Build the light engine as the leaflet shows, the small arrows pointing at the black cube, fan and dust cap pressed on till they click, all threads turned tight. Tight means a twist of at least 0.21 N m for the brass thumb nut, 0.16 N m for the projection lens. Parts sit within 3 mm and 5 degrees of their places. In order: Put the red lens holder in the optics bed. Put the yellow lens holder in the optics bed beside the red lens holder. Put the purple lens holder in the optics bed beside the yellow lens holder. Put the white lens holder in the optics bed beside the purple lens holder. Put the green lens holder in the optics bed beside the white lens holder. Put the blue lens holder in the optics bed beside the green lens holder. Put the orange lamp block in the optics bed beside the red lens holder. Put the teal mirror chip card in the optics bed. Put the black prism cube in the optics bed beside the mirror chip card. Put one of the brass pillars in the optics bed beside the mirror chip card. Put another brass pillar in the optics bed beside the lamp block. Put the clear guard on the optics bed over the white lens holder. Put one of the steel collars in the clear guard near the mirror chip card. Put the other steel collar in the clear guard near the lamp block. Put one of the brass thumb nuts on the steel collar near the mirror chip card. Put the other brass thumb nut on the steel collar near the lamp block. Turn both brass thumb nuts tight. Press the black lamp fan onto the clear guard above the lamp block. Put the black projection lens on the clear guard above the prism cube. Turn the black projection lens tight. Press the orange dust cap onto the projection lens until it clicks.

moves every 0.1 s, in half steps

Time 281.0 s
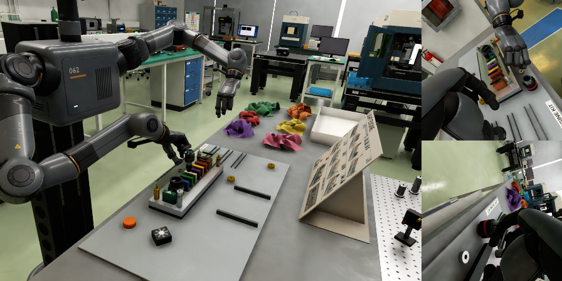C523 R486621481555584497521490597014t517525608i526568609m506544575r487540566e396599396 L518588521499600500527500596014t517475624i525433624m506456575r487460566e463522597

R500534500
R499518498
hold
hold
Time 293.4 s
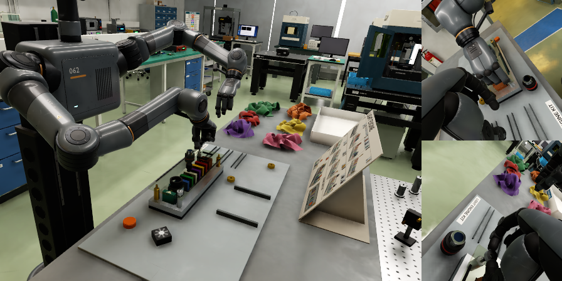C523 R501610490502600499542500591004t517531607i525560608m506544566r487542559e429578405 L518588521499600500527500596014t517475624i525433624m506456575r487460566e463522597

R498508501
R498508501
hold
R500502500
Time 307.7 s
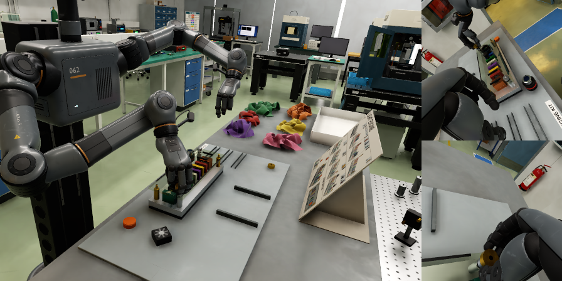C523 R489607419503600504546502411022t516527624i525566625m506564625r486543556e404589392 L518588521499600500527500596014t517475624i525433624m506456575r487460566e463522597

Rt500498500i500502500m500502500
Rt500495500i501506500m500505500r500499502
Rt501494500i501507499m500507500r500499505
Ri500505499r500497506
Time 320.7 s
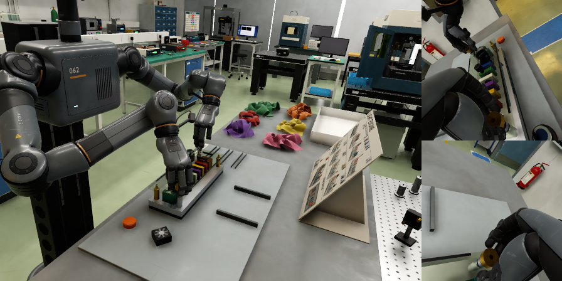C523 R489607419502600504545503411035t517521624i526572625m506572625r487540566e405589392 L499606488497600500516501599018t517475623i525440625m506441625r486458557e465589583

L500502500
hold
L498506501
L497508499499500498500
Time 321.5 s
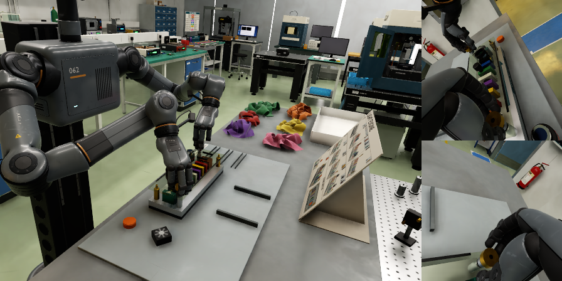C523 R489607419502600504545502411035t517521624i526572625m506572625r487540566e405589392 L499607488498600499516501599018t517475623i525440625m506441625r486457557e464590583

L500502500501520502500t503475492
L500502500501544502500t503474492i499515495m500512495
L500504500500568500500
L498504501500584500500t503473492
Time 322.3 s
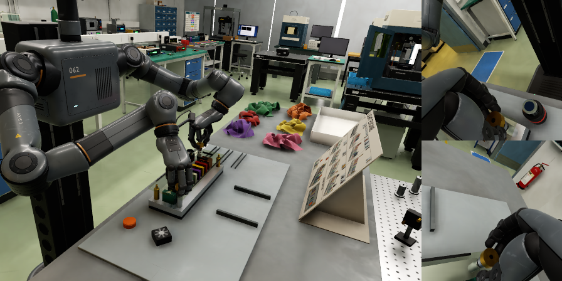C523 R489607419502600504545502411035t517521624i526572625m506572625r487540566e405589392 L498608488498600501587501550018t518475623i525440625m506442625r486457557e481578570

L502502499501592502500e553420454
L502504499498590501500t501479494i499511496m500508496e543424452
L502502499498576501500t500493499i500504499m500503499e531436460
L502502499500556500500t499501500i500500499m500499500e522452467
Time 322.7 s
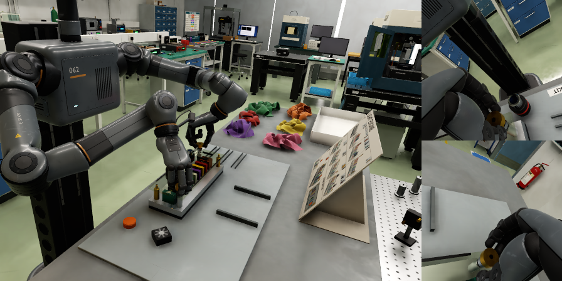C523 R489607419502600504545502411035t517521624i526572625m506572625r487540566e405589392 L498608489498600501598502480018t518475624i525439625m506441625r486457557e491562560

L501504497500530500500t499502500i500499500m500499500
L501504497500512500500t499502500i500499500m500498500
L500502500t499502500i500499500m500498500
L501500502t500505499i501495499m500493499r500501501
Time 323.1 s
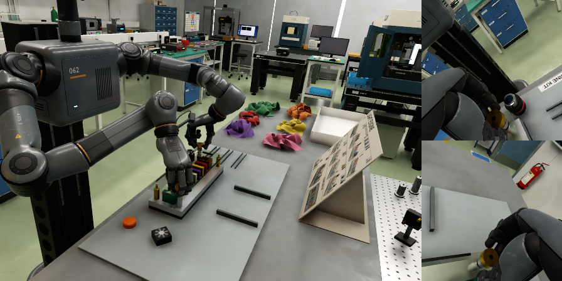C523 R489607419502600504545502411035t517521624i526572625m506572625r487540566e405589392 L498608489498600502594503466024t518478624i525436626m506439625r486457557e492559558

Lt499507500i501488499m500487500r500501505
Lt499504500i501490499m500489500r500503507
Lt499500500i501495499m500494500r500502507
Lt500496500i500500499r500501505
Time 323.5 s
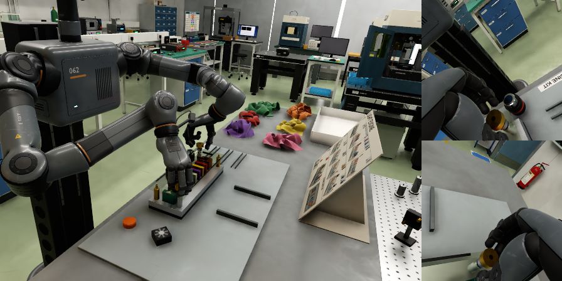C523 R489607419502600504545503411035t517521624i526572625m506572625r487540566e405589392 L498608489498600501594502466040t517483624i526426625m506428625r487459562e492559558

Lt500496500i500501500r500500503
hold
Lr500500501
hold
hold
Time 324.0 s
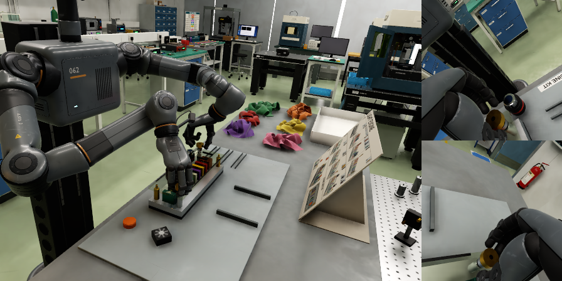C523 R489607419502600504545503411035t517521624i526572625m506572625r487540566e405589392 L498608489498600502594502467035t517479623i526427624m506428624r487460566e492559558

R500500500500494500500 L500500500500496500500e501492502
R500500500500474500500 L500500500500480500500e502472513
R500500500499448498500 L500498500499460498500
R499498498499420498500 L500498500499440498500
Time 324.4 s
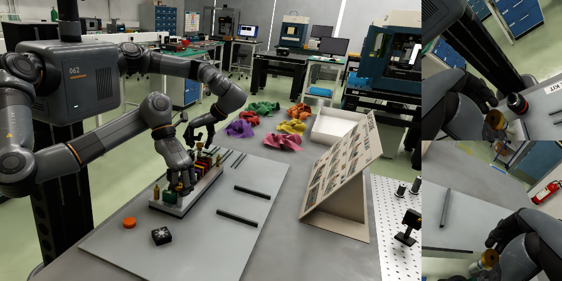C523 R489607419501600504561502421035t517521624i526572625m506572625r487540566e401587388 L498608489499600501598502481035t517479623i526427624m506428624r487460566e492556561

R499496498498400496500 L499498503499426498500e483484555
R498498501498394496500 L499498503499422498500
R498498501499392498500 L499498503500420500500e470494566
R500496500501392497500 L501498502498420501500
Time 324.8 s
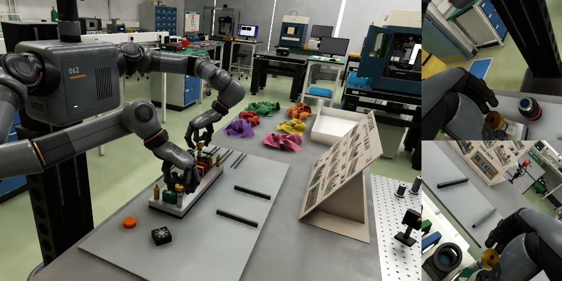C523 R489607419500600502599500485035t517521624i526572625m506572625r487540566e387580378 L498608489499600501593500537035t517479623i526427624m506428624r487460566e487553574

R501498497501392497500 L502500504497420499500
R502496499501392497500 L499500503499420498500
R501496497501392497500 L498498501500420500500
R502496499501392497500 L500498500498420501500
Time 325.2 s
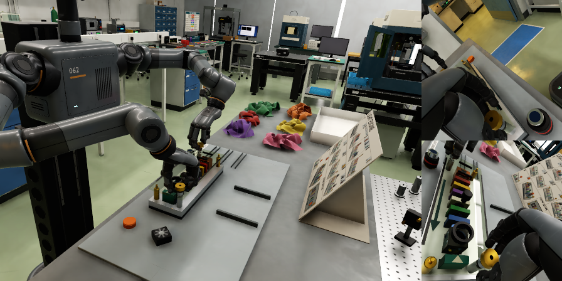C523 R489607419501600500573499568035t517521624i526572625m506572625r487540566e386571375 L498607489499600501550500587035t517479624i526427624m506428624r487460566e479548587

R502496499502392499500t500504500i500497500m500497500 L500500500499420498500t500497500i500502500m500503500e457452548
R503496501501392502500t500505500i500495500m500495500 L498502501499418498500t500495500i500504500m500505500
R502496504500396500500t500505500m500495500 L497500499499422498500
R500498504500412500500t500505500i500495500m500495500 L497500499497438499500t500496500i500504500m500505500
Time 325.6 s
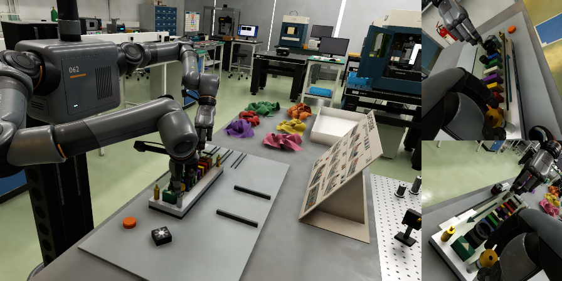C523 R489606419501600500514499599027t517525624i525568625m506568625r487540566e402569379 L498608489499600501500499600028t517475623i526430624m506432624r487460566e471540595

R501498502501436502500t500504500i500495500m500495500 L496498497497454499500t500496500i500504500m500505500
R500500500499466503500t500504500m500495500 L497498499497476499500t500496500i500504500m500505500
Rt500499500i500501500m500495500 L499500498500492500500t500496500i500504500m500499500
R500500500500498500500t500506498i500497499m500498499 Lt500501500i500504500
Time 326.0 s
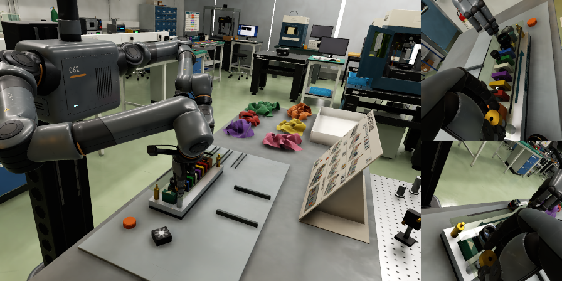C523 R490606419501600500484500599022t517526624i525566625m506564625r487540566e410567382 L498607489499600500478499598022t517473624i525435625m506434625r487460566e469539597

R500500500t501516496i499492498m500494497r500500498 Lt500499499i500499500m500502499
Rt501516496r500500497 Lt501489497i500504499m500507498r500500499
R500500500500506500500t501519495i499491498m500492497 L500500500500506500500t501483495i500506498m500509497r500500497
R500500500498526501500r500500497 L501500502500526500500t501487497i500505499m500506498
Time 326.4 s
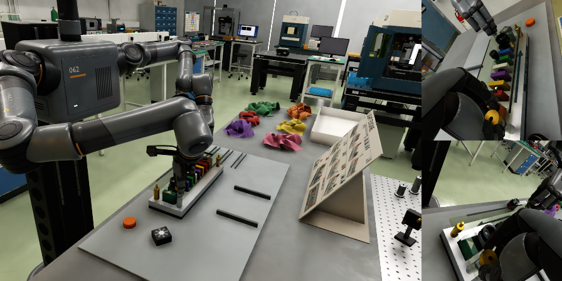C523 R490606419501600501485499599019t517529624i525565625m506563624r487540564e410568382 L498607489499600501480499598020t517471623i525436624m506435624r487460565e469539596

R500500500498548501500r500500497 L501500502500548500500t501486496i500505498m500507497r500500497
R500500500500568500500i499491497 L501500502500568500500t501484496i499507498m500509497r500500497
R500500500500582500500r500500497 L501500502500582500500t501481494i499509497m500510496
R500500500500592500500t503519494i499490497m500491496 L500500500500592500500t501478493i499510497m500512496r500500497
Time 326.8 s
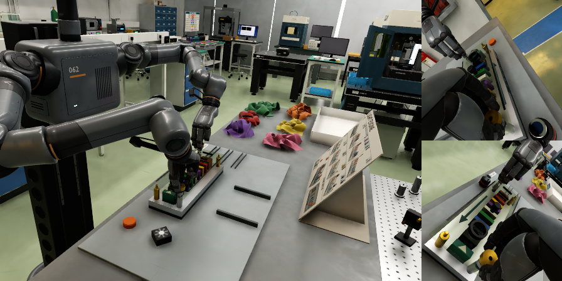C523 R489606419500600500540500592018t516529624i525565625m506563624r487540560e398569378 L498608489500600500533500594019t517470623i525436624m506435624r487460561e474542592

R500500500499598498500t503522492i499489496m500490495r500501497 L500500500501600502500t502476492i499511497m500513495r500500497
R499500498499602498500t504524491i499488496m500489495 L502500499501606502500
R500500500502604499500r500501498 L501500497501606502500t503476491r500499498e552540421
R500500500502604499500i499487496r500501499 L499500498501606502500r500499498
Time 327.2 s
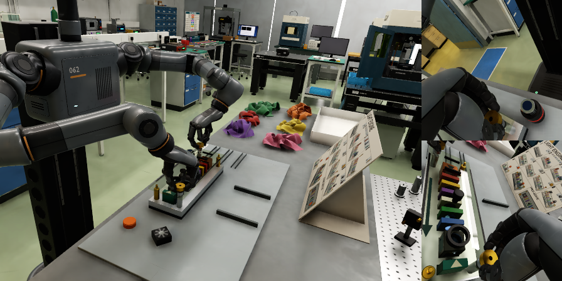C523 R489606419500600500592500540018t517530623i525565624m506563624r487541557e385570374 L498607490500600500589500545018t517471623i525437624m506436624r487459558e484552579

R500500500500604500500r500501499 L499500498500606500500
R500500500500606500500 L499500498500606500500e533514419
R500500500499606498500 L496500497502606499500t502475491r500499499e532482420
R500500500497606499500 L496500497502606499500e528444426
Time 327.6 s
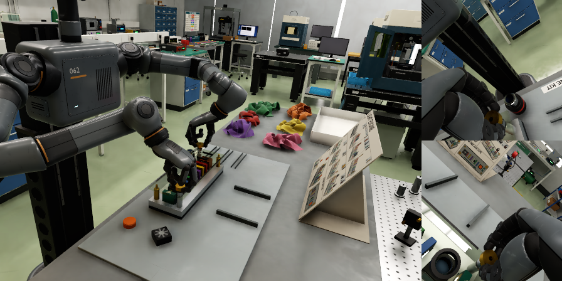C523 R489606419501600501596500473018t517529623i525565624m506563624r487542557e388578378 L499608490499600499598500478018t518471623i525437624m506436624r487458557e492553562

R500500500498604501500t503522493i499489497m500490496r500501500 L496500497502606499500t501477492i499508497m500510496e522426431
R500500500498592501500t501510498i500495499m500496499 L496500497503592501500t500489497i500504499m500505498e513426440
R500500500498572501500t501500500i500501500m500501500r500499500 L497498499503572501500t500501500i500499500m500499500r500501501e506442454
R497500499499544503500t500499500r500499500 L497500499500544500500
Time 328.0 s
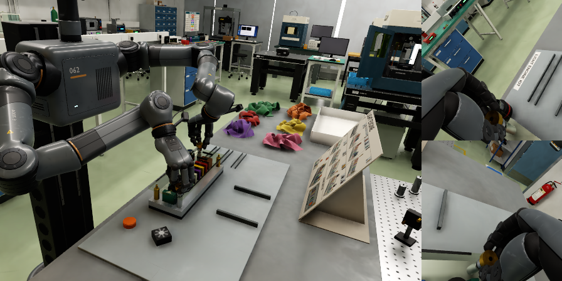C523 R489606419502600501556500417021t516528624i525566625m506564624r487542557e402584387 L499608489499600500560501420021t518473624i525436624m506435624r487458557e495539550

R497500499499518503500t501499500i500502500m500502500 L497500499500518500500t500501500i500499500m500498500
Rt500498500i500502500m500502500 Lt499501500i500498500m500498500
Rt500497500i500503500m500504500 Lt499503500i500496500m500496500
R500500500499482503500t500493500i501507500m500507500r500499504 L498500501502484499500t498506500i501493500m500494500r500501504
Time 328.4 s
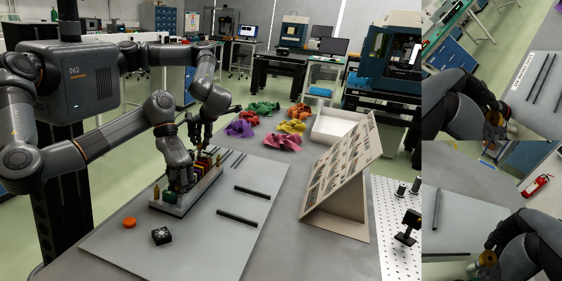C523 R489606419501600500553500415025t516526624i525568625m506567624r487542557e404585388 L499608489499600500557501418025t518475624i525434624m506433624r487459557e495538549

R500500500500458500500t501495500i500505500r500498506 L498498501500460500500t498506500r500501505e497492513
R499500498500432500500i500502500r500498506 L500498500499434498500t499503500m500496500r500501506
R497500499501410502500r500500506 L501498502500412500500r500500505
R499498498501398502500 L499500503500400500500r500500504
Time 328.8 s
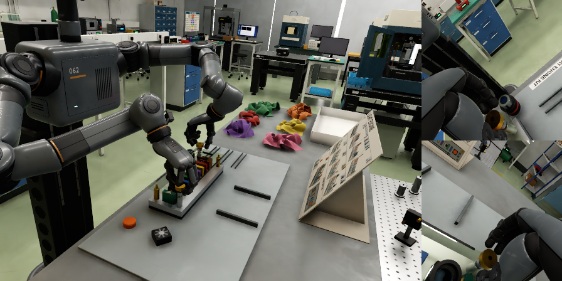C523 R489607419500600500586500448035t517521624i526572625m506572624r487540564e394581381 L499607489499600501587501452036t517480624i526428624m506428624r487460564e494538554

R500498500502394499500e433454460 L499500503500396500500e483488564
R498498501502392499500 L499500503498396501500
R500498500502392499500r500500501 L498498501498396501500r500500501
R502498499504394498500 L498500501500396500500e461480580
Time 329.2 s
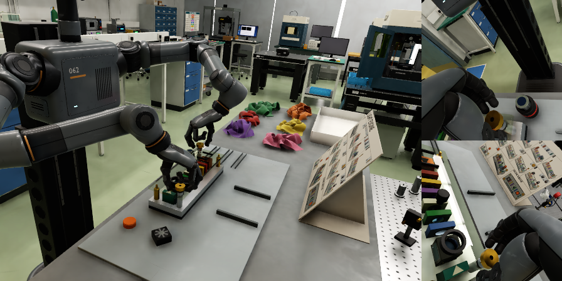C523 R489607419500600499594501534035t517521624i526572625m506572624r487541566e385571374 L498607489499600501594500535036t517480624i526428624m506427624r487460566e489536569

R502496499504396498500 L501500502500396500500
R501496497502394499500 L500500500497396499500
R502496499503394501500t500501500i500499500m500499500 L498500501497398499500t500499500m500501500e445470570
R501496502503400501500t500505500i500495500m500495500 L498500501499404498500t500495500i500504500m500505500
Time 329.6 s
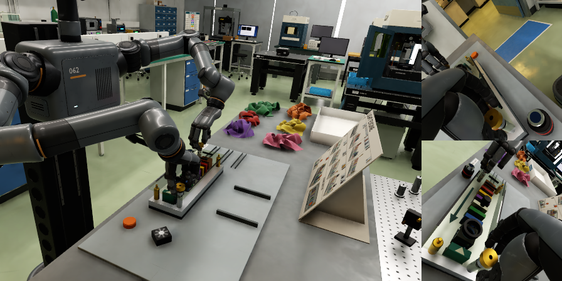C523 R489606419501600500544500590034t517521624i526572625m506572624r487541567e393567375 L499608490499600501543499591035t517479624i526428624m506428624r487460567e479530584

R502498504503412501500 L498498501499416498500
R501498502501420502500t500505500i500495500m500495500 L497500499497424499500t500495500m500505500
R501498502501428502500t500504500i500495500m500495500 L497500499497432499500t500496500i500504500m500505500
R501498502500440500500t500504500i500495500m500495500 L495498498497444499500t500496500i500504500m500505500
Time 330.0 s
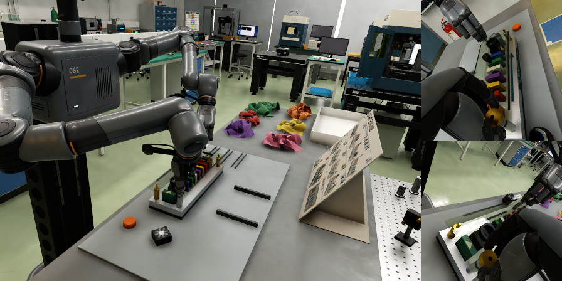C523 R490606419501600500494500600023t517526624i525566625m506566625r487541567e407567381 L499608489499600501495499600025t517474624i525432624m506433625r487460567e471527592

R500500500500466500500t500499500i500497500m500495500 L495498498497466499500t500496500i500504500m500500499
R500500500498488501500i500500499m500498500 L497500499t500496500i500504500m500500499
Rt500510497i500494498m500497498r500500499 Lt500496499i500501500m500504499
Rt501521494i499489497m500492496r500500497 Lt501488497i500505499m500509498r500500498
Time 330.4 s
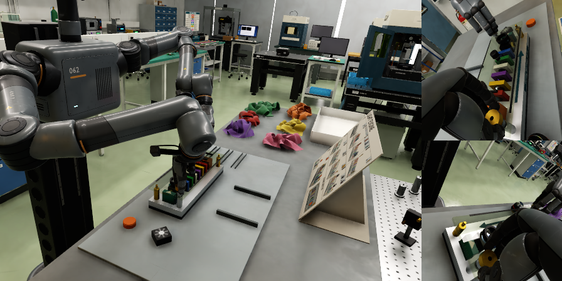C523 R490606419501600500479500598021t517526624i525565624m506563625r487541567e411566383 L498607489499600500479500598021t517471624i525435625m506433625r487460567e470528593

Rt502523493i499487497m500490496 Lt502482494i499508497m500512496r500500497
Rt502517495i499490497m500492497r500500497
R498498501500512500500i499489497r500500497 L500500500502512499500t502482494i499508497m500511496r500500497
R498500501500536500500r500500497 L500500500502534499500i499508498r500500497
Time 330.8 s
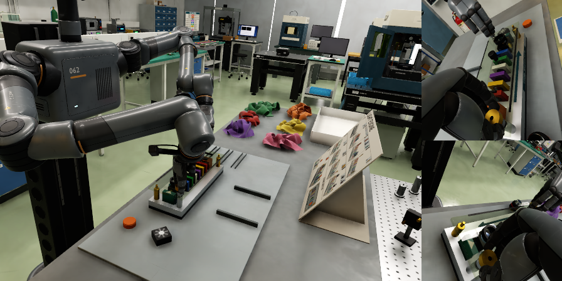C523 R490606419501600500482500598019t516528623i525564625m506562624r487541563e411566382 L498608489499600500483500599018t517470623i525436624m506434625r487460564e470528593

R499500498500556500500t503517495i499490497m500493497r500500497 L500502500500554500500
R499500498500568500500t503519495r500500497 L499502503501568502500t501480494i499509498m500512496r500500497
R499500498500574500500t504522493i499488496m500491496 L498502501501574502500t501477492i499511497m500513495
R499500498500584500500t504525492i499486496m500490496r500501497 L500500500501584502500t502476491i499512496m500514494r500500497
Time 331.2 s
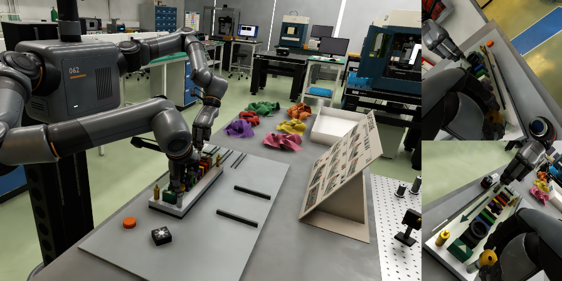C523 R490606419500600500536500593018t516529623i525564625m506562624r487541559e399568377 L498608489499600500536500593018t517470623i525437624m506435625r487460560e476528588

R497500499499594498500i499486495m500489495 L500500500500596500500r500499498
R497500499499602498500 L500500500500604500500t502475491m500514495r500499498
R498500501501604497500r500501499 L500500500501606502500
R498500501501604497500 L499500498503606501500
